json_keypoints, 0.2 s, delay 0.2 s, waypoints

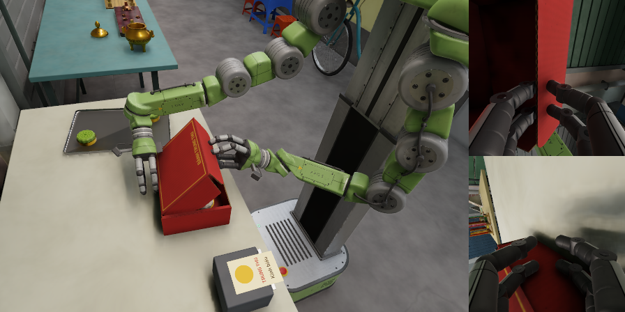R 643 -47 47, 9 81 -58, -7 -58 -81, 23, tips 18 -19 147, 18 19 147, -18 19 147, -18 -19 146. L 457 -29 169, 92 -14 37, -36 6 93, 0, tips 18 6 145, 18 -8 148, -18 -8 148, -18 7 146. Base. Camera 674 520 722, -33 -64 -69, -92 38 9
{"right": {"points": [632.2, -143.4, 116.9, 644.7, -34.2, 64.2, 641.6, -58.9, 29.6], "thumb": [18.2, -19.5, 146.6], "index": [18.4, 19.1, 146.9], "middle": [-18.4, 19.4, 146.9], "ring": [-18.4, -19.1, 146.0]}, "left": {"points": [346.8, -12.1, 125.7, 453.5, -28.6, 178.8, 460.8, -29.8, 160.2], "thumb": [18.5, 5.7, 144.9], "index": [18.4, -7.6, 147.5], "middle": [-18.4, -8.3, 147.6], "ring": [-18.4, 7.5, 145.7]}, "base": [0.0, 0.0, 0.000]}

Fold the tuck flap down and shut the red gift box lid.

{"right": {"points": [628.2, -143.4, 112.2, 643.7, -33.8, 61.2, 640.0, -58.0, 26.1], "thumb": [18.2, -19.8, 146.6], "index": [18.4, 19.1, 146.5], "middle": [-18.4, 20.6, 147.3], "ring": [-18.4, -19.1, 147.0]}, "left": {"points": [332.9, -9.1, 144.3, 445.4, -25.0, 184.2, 450.4, -25.7, 164.8], "thumb": [18.5, 2.7, 143.5], "index": [18.4, -1.5, 144.5], "middle": [-18.4, -2.7, 144.6], "ring": [-18.4, 1.9, 143.2]}, "base": [0.1, -0.1, 0.000]}
